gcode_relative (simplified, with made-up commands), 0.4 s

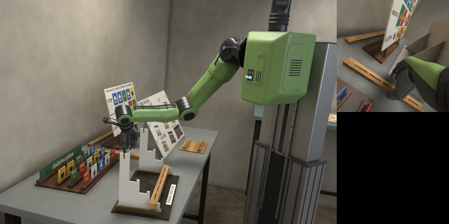R 380 -504 46, -1 -1 -100, -64 -77 1, 40, tips 15 20 124, 21 75 125, 4 75 126, -13 76 121. Base. Camera 872 728 552, -48 -84 -23, -87 48 7

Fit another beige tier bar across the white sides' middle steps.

G91 G1 X-1.2 Y-1.1 Z-26.3 A0.7 B-0.7 C-0.1 S40.4
